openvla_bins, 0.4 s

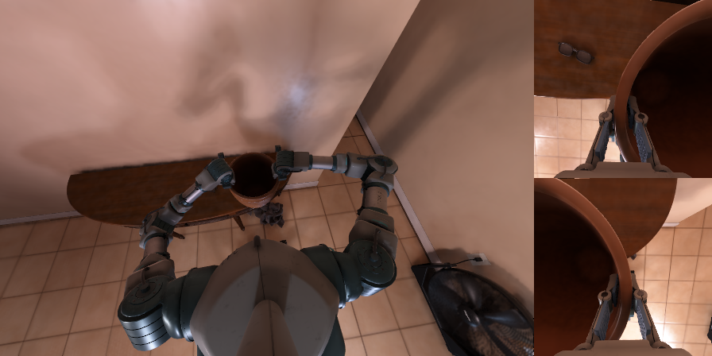R 50 -13 868, -8 23 97, 98 -15 12, 13. L -177 21 847, -4 23 97, 98 -18 8, 13. Base. Head -10 62. Camera 1730, 1 -46 -89

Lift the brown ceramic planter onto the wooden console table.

128 128 128 128 128 128 0 128 128 128 128 128 128 0 131 155 123 128 128
